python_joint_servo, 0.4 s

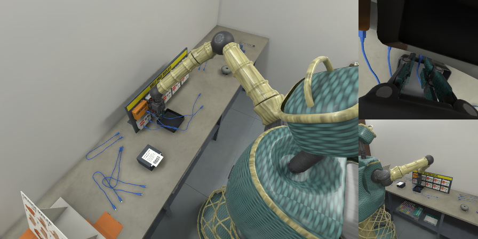R joints 112 35 37 94 -72 -49 46, 799 -274 869, 4 0 -100, -4 -100 0, 24. Torso joints 712. Base. Camera 228 337 1912, 33 -49 -81, -86 -51 -4
arm.servo_j([1.954, 0.614, 0.639, 1.633, -1.258, -0.859, 0.803])
arm.gripper.move(0.024)
torso.move(0.712)
base.move(0.000, 0.000, 0.000)

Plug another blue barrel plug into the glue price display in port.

arm.servo_j([1.936, 0.608, 0.643, 1.611, -1.241, -0.863, 0.782])
